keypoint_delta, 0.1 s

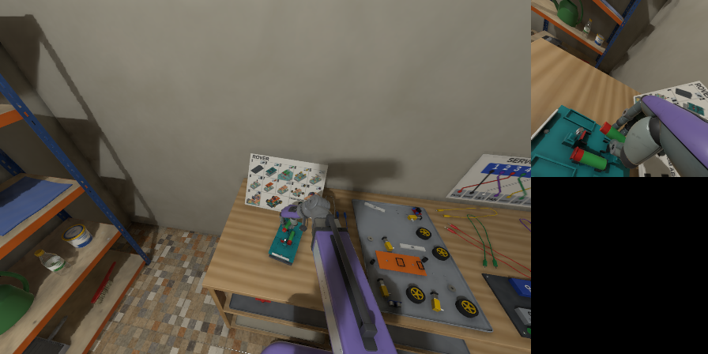R 101 759 536, 2 100 2, -83 1 55, 12, tips 14 35 121, 23 62 122, 4 62 123, -8 29 64, -17 31 56. Base. Camera 1680, 0 65 76, 100 0 0

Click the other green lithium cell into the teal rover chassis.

R496532504490500507507499489t503525488i498487496m501483492r500500499l501500501 B500500500
